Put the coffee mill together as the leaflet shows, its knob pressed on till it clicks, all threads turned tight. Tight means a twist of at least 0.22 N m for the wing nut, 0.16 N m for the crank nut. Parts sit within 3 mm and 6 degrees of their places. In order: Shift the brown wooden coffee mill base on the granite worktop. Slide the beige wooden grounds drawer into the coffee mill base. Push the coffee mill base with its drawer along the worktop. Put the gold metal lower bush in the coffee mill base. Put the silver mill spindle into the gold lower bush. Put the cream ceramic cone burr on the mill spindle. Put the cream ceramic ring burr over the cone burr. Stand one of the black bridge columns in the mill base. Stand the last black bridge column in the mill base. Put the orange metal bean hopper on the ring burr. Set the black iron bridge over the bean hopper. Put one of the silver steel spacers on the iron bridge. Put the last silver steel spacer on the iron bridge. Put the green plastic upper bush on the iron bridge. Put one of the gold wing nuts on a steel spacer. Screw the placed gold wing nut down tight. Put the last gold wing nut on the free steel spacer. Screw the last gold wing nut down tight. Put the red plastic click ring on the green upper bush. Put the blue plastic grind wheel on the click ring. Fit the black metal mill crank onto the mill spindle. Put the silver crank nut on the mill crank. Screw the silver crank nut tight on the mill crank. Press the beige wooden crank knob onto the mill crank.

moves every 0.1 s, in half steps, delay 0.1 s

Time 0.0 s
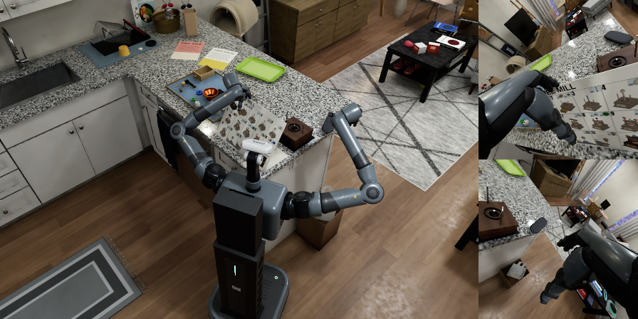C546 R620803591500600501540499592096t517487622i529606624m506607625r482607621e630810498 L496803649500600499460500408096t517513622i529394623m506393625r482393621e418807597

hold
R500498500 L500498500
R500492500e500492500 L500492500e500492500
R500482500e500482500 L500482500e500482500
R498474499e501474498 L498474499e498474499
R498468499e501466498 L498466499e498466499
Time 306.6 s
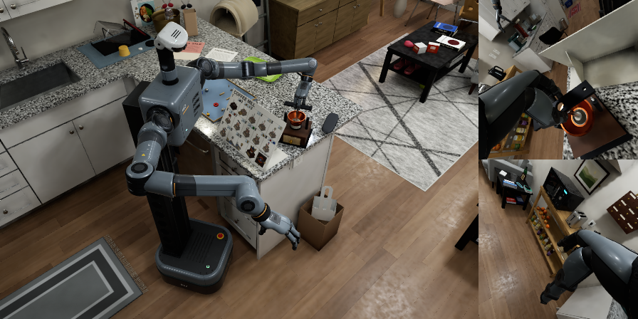C546 R525775425501600500597499476096t516487622i529606623m506607624r482607621e412725448 L571818661499600500536501593027t517476624i525433625m506433625r486458556e499764666

L498530499
L500528500
L500520500500500500500
L500512500
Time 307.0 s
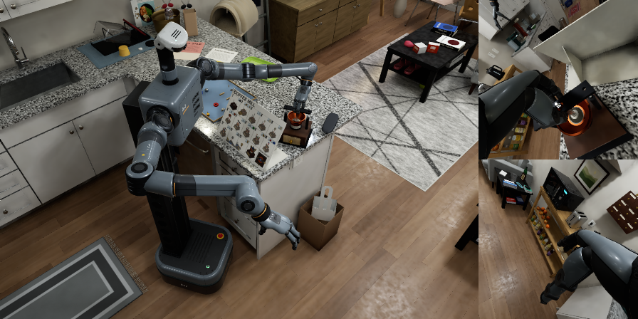C546 R525775425501600500597499476096t516487622i529606623m506607624r482607621e412725448 L571825661498600500536501593027t517476624i525433625m506433625r486458556e500765664

hold
hold
hold
hold
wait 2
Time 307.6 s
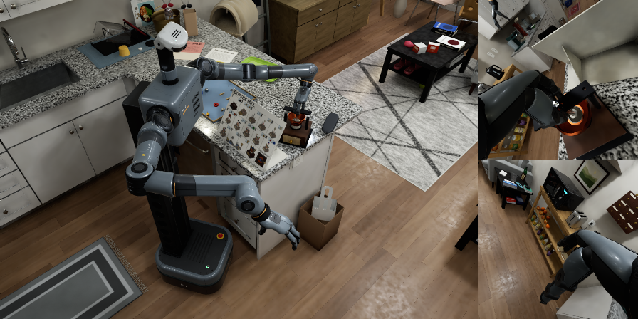C546 R525774425501600500597499476096t516487622i529606623m506607624r482607621e412725448 L571826661498600500536501593027t517476624i525433625m506433625r486458556e501765663

L497496500
hold
hold
L500498500
hold
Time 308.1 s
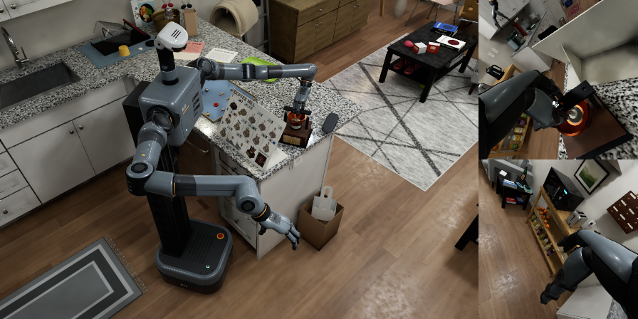C546 R525774425501600500597499476096t516487622i529606623m506607624r482607621e412725448 L571826661498600500536501593027t517476624i525433625m506433625r486458556e500765663

L500502500502502501500
L500506500
L500506500
L500506500
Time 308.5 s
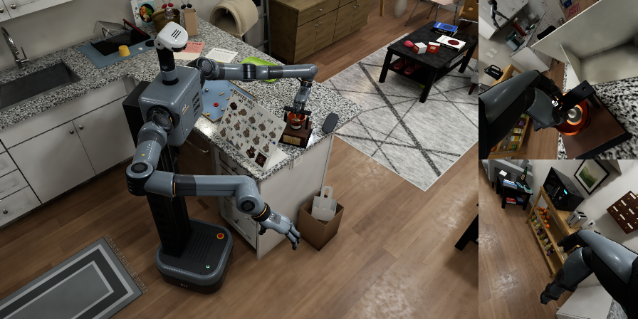C546 R525775425501600500597499476096t516487622i529606623m506607624r482607621e412725448 L571827662498600500536500593027t517476624i525433625m506433625r486458556e502765662

L498508499
L498508499
hold
hold
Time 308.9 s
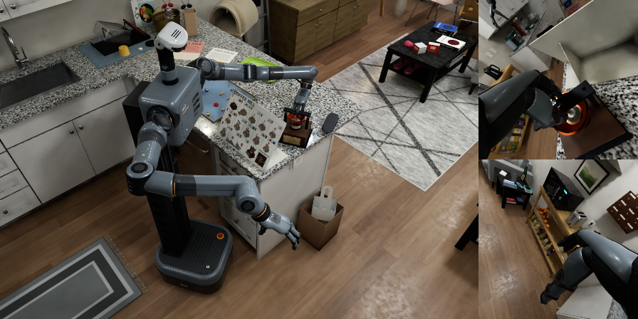C546 R525774425501600500597499476096t516487622i529606623m506607624r482607621e412725448 L571829662498600500537500593027t517476624i525433625m506433625r486458556e502765661

hold
L499502502
L499506502501502498500
L500514500
L498518499
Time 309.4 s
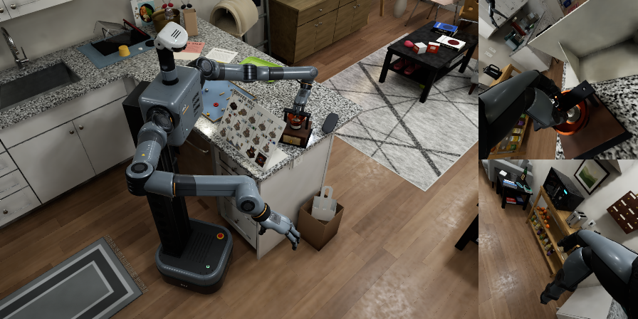C546 R525775425501600500597499476096t516487622i529606623m506607624r482607621e412725448 L571830662498600501537500593027t517476624i525433625m506433625r486458556e502765660

L498514499
L499510502t501488497i500507498m500506498
Lt500496499i500502499m500502499
Lt500501500i500499500m500499500
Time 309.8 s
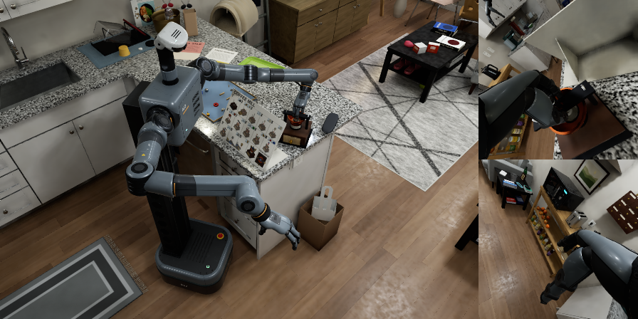C546 R525775425501600500597499476096t516487622i529606623m506607624r482607621e412725448 L571834662498600501537500593027t517476623i525432625m506433625r486458556e504765658

Lt500501500i500499500m500499500
Lt500502500i500498500m500498500
Lt500502500i500498500m500498500
Lt500505500i501494500m500494500r500501502
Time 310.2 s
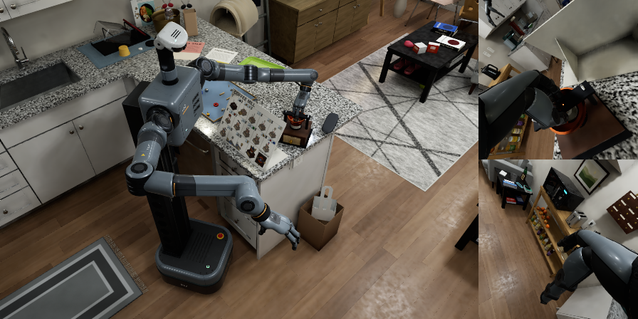C546 R525774425501600500597499476096t516487622i529606623m506607624r482607621e412725448 L571834662499600501537500593031t517478624i526430625m506431625r486458556e504765658

Lt500505500i501493500m500493500r500501505
Lr500501505
Li500498500r500501506
L498498499r500501505
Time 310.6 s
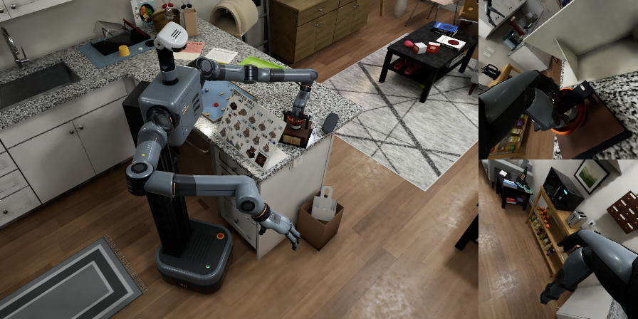C546 R525775425501600500597499476096t516487622i529606623m506607624r482607621e412725448 L571834662498600501537500593043t517483624i526423625m506424625r487459560e504765658

L498486499r500501505
L500472500
L500454500
L499440502
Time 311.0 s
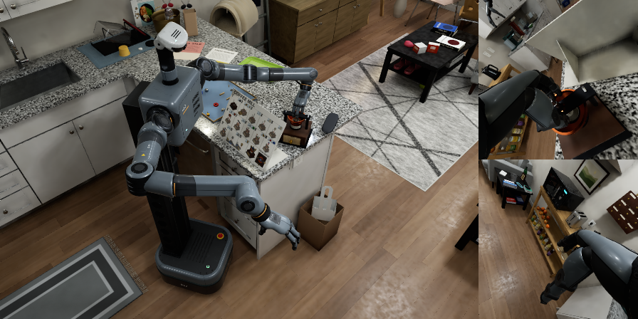C546 R525775425501600500597499476096t516487622i529606623m506607624r482607621e412725448 L571831662499600501537499593044t517484624i526423625m506423625r487460566e502765661

L500436500
L498444499
L498466499
hold
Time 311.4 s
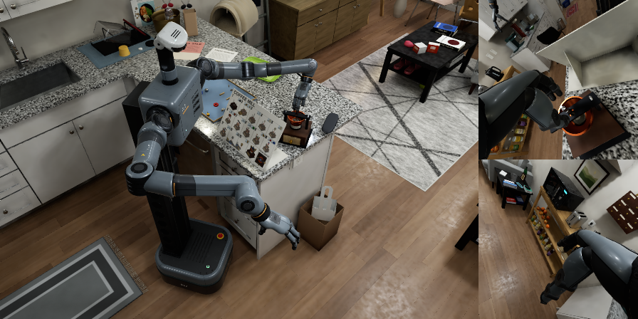C546 R525774425501600500597499476096t516487622i529606623m506607624r482607621e412725448 L571818662499600501537499593044t517484624i526423625m506423625r487460567e499764666

hold
hold
L500500500
L500496500
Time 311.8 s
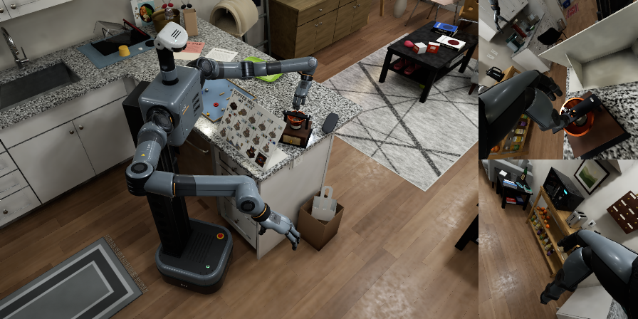C546 R525775425501600500597499476096t516487622i529606623m506607624r482607621e412725448 L571816662498600501537500593044t517484624i526423625m506423625r487460567e499764666

L500480500e500486510
L500460500e496474520
L500442500e494464526
L500428500e496456527
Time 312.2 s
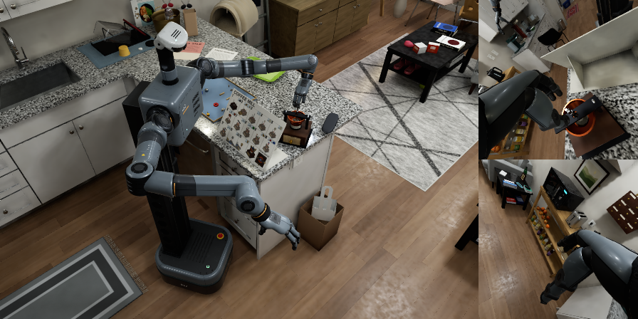C546 R525774425501600500597499476096t516487622i529606623m506607624r482607621e412725448 L571812662498600501537500593044t517484624i526423625m506423625r487460567e499761668

L499420502e498452524
L497424500e499450520
L498452499e498468512
Le503490503
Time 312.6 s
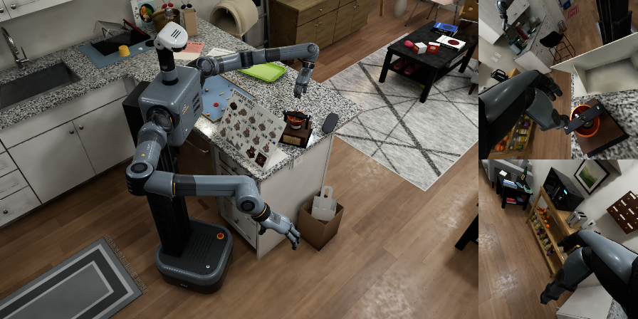C546 R525774425501600500597499476096t516487622i529606623m506607624r482607621e412725448 L571795662499600501537499593044t517484624i526423625m506423625r487460567e498750674

hold
hold
hold
hold
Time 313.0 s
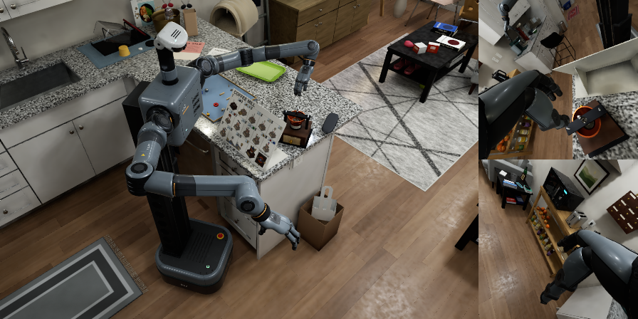C546 R525775425501600500597499476096t516487622i529606623m506607624r482607621e412725448 L571794661498600501537500593044t517484624i526423625m506423625r487460567e498749674

R498504499 L500504500
R500516500e500518500 L500516500e501516498
R500532500e500534500 L500532500e500532500
R500544500e500542500 L500544500e500542500
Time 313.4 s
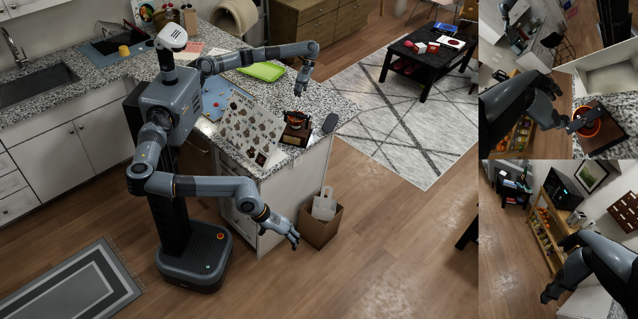C546 R525776425501600500597499476096t516487622i529606623m506607624r482607621e412727448 L571795662498600501537500593044t517484624i526423625m506423625r487460567e498750674

R502546501e500540500 L500546500e500540500
R502538501e500534500 L500538500e500536500
R500534500e500534500 L500536500e500536500
R498534499e500538500 L500536500e500536500
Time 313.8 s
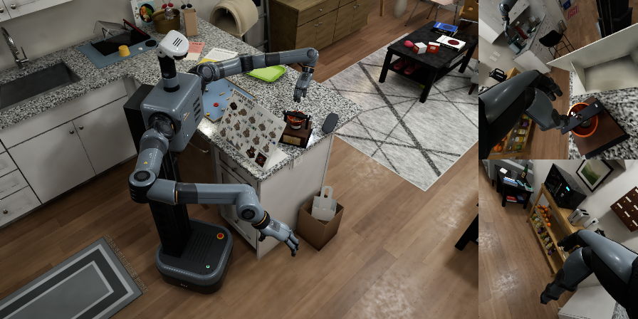C546 R525786425501600500597499476096t516487622i529606623m506607624r482607621e412735448 L571805662498600501537500593044t517484624i526423625m506423625r487460567e498759674

R497538500e500540500 L498538499e500538500
R500536500e500536500 L500534500e500536500
R500526500e500532500 L500526500e502532501
R500510500e500522500 Le502520501
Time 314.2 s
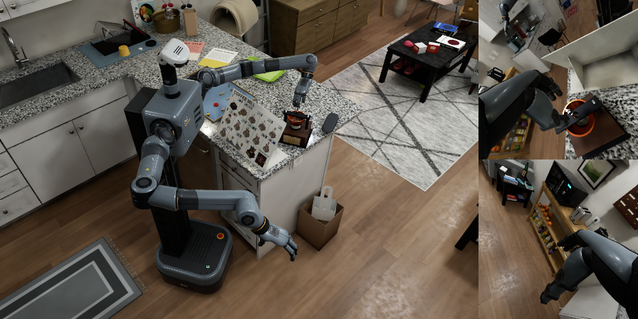C546 R525794425501600500597499476096t516487622i529606623m506607624r482607621e412744448 L571813661498600501537500593044t517484624i526423625m506423625r487460567e498767674

hold
hold
hold
hold
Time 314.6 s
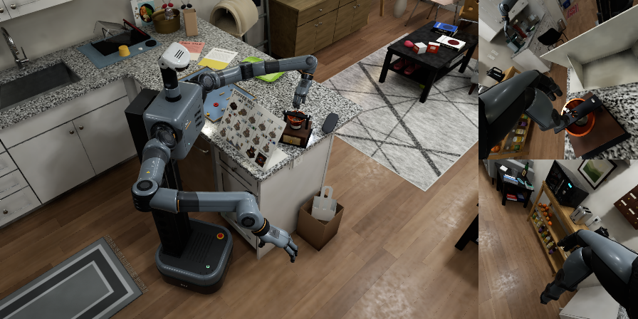C546 R525795425501600500597499476096t516487622i529606623m506607624r482607621e412747448 L571814661498600501537500593044t517484624i526423625m506423625r487460567e498770674

R500502500
Lt500503501i500496501m500504498
Lt500512501i501486501m500520487
Lt500521500i502479500m500528472
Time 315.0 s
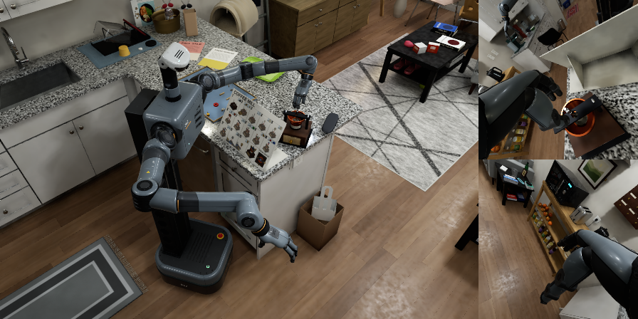C546 R525795425501600500597499476096t516487622i529606623m506607624r482607621e412747448 L571815661498600501537500593045t517484624i526422625m506424624r487460567e498770674

Lt500524498i502480499m500526459
Lt500518497i501485498m500513466
Lm500505483
Lm500502493
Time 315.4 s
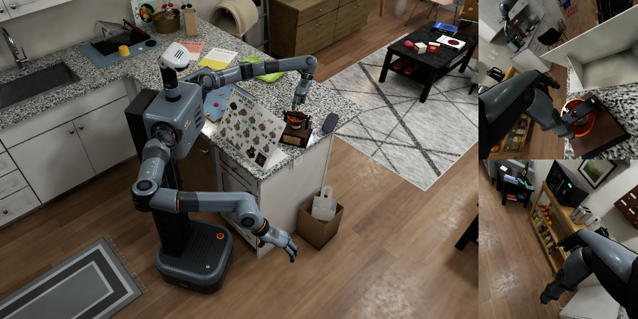C546 R525795425501600500597499476096t516487622i529606623m506607624r482607621e412747448 L571815661498600501537500593066t517509623i529397625m506455583r487460567e498770674

Lm500500496
hold
hold
hold
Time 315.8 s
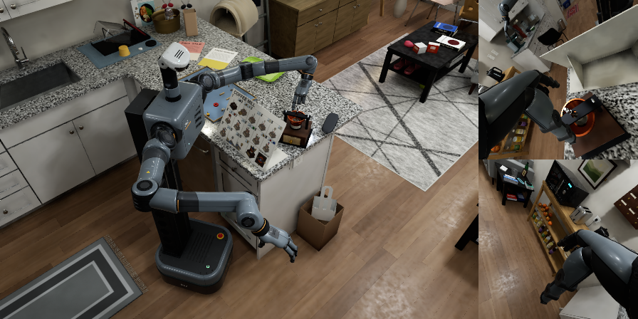C546 R525795425501600500597499476096t516487622i529606623m506607624r482607621e412747448 L571815661498600501537500593070t517513622i529396624m506456575r487460567e498770674

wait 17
L499490520500492500500t500491502i500503501
L500482541500482500500t500485502i499508501
L499484558500470500500t500483498i499511501
L496492572500458500500t500487494i499510500
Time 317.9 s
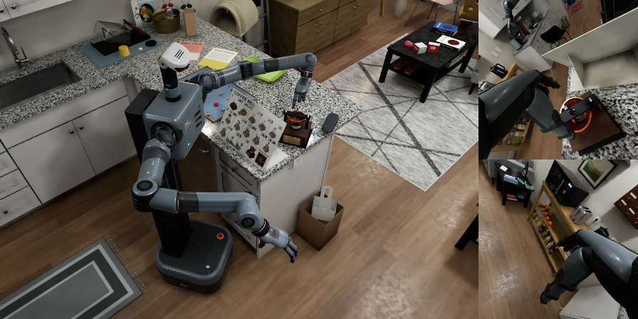C546 R525796425501600500597499476096t516487622i529606623m506607624r482607621e412747448 L571813666498600501531500595060t517505623i528400626m506456575r487460567e497769675

L495494586500448500500t501489487
L490498595500446500500t501489487i500506493
L485502601501444498500t500490490i499508488
L484504603501444498500t500490496i500510485
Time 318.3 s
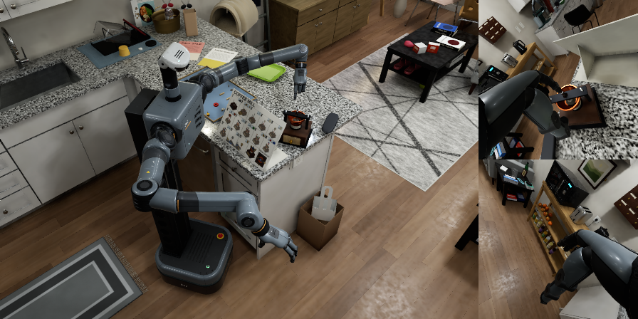C546 R525795425501600500597499476096t516487622i529606623m506607624r482607621e412747448 L570811684498600500495500600036t518487612i527412624m506456575r487460567e491766682

L480504602500444500500t499497498i499510489e459482529
L474508602500444500500t500496500i499510495e456478529
L468510600501446498500t500496499i500502501m500500499r500500499
L465512598501446498500t500499500i500502500m500501500r500499500
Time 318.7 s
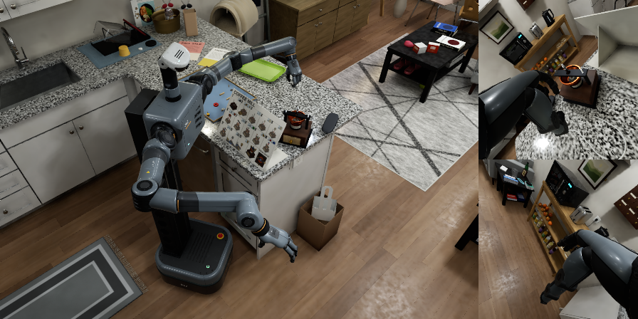C546 R525796425501600500597499476096t516487622i529606623m506607624r482607621e412747448 L565813707498600499453499588022t517479608i526426609m506456575r487460567e482762688

L459514595501446498500t500500499i500504498
L453516593501444498500t501493498i499513494m500500498r500500498
L446516590503444500500t500501500i500502499m500499500r500501500
L442518584502446501500t500501501i500498502
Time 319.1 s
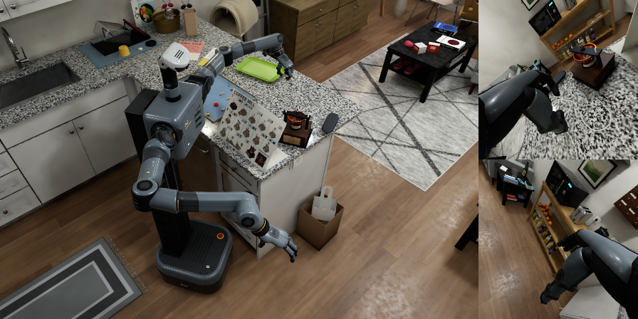C546 R525795425501600500597499476096t516487622i529606623m506607624r482607621e412747448 L556816729499600499420500560015t518476607i526432607m506457574r487459566e470758694

L439522579500448500500m500500502r500500501
L437524572500448500500i500498501
L431528570502448501500t500501500e436484512
L423530569502448501500e423502510
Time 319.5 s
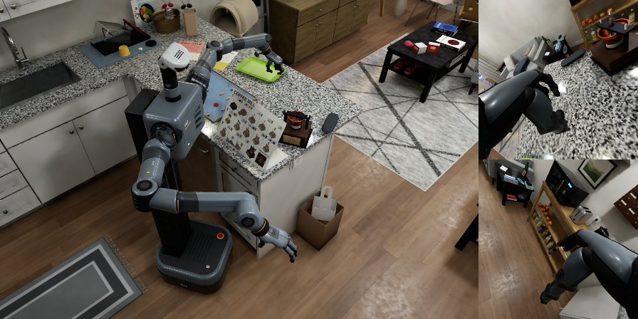C546 R525795425501600500597499476096t516487622i529606623m506607624r482607621e412747448 L543820746499600499403500523017t517477608i526431609m506456575r487460566e457752698

L417530564503446500500e415514513
L414530559503446500500e417512507
L413534553500448500500e426516502
L413536548500448500500e429518499
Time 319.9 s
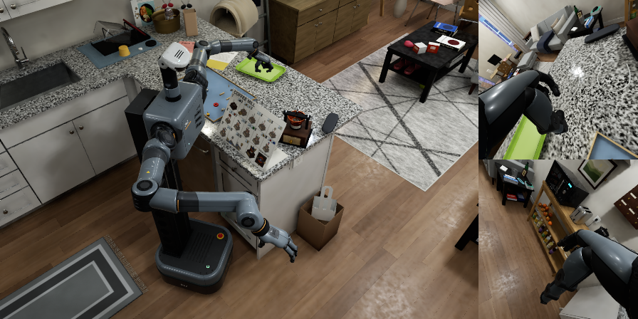C546 R525795425501600500597499476096t516487622i529606623m506607624r482607621e412747448 L526826760500600500402500483018t517478607i526430609m506456575r487460566e440754700

L414540543502448501500e432516492
L413542538502448501500e438518491
Re500496500 L411546534500448500500e443524488
L411548531500450500500e446546484
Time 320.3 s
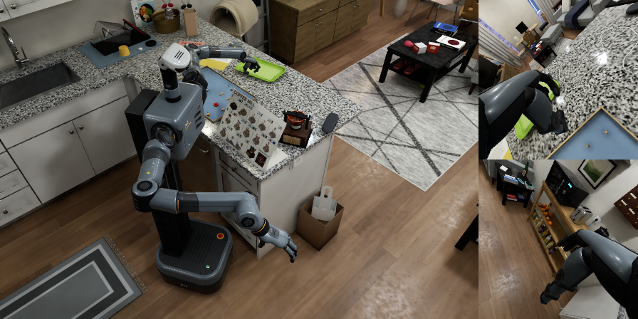C546 R525796425501600500597499476096t516487622i529606623m506607624r482607621e412748448 L506835770499600500416499446018t517478607i526430609m506456575r487460566e425758699

L413554528501450498500e448570479
L414560523503450500500e453590469
L422566520502452501500e472604462
L433574516502454501500e491604460
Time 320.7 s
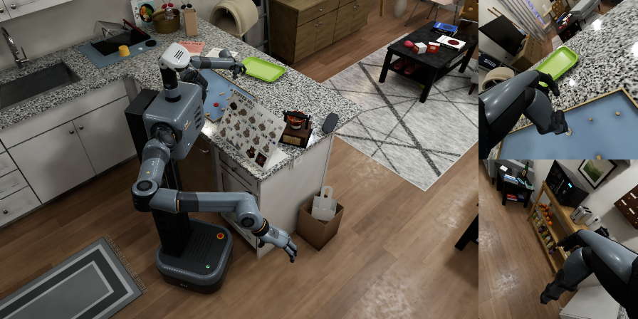C546 R525795425501600500597499476096t516487622i529606623m506607624r482607621e412747448 L487846776500600500442500418018t517478607i526430609m506456575r487460566e413772694

L451572509500464503500e505576471
L468564505499478502500e511546483
L485548503500490500500
L492534501
